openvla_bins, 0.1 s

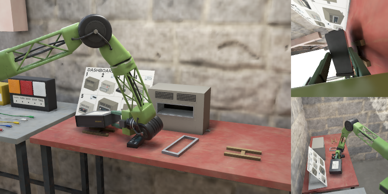R -156 102 1515, -72 -11 68, 3 98 19, 51. Base. Camera 550, -1 -97 -25

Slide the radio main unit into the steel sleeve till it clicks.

129 127 127 129 127 130 102 128 128 128
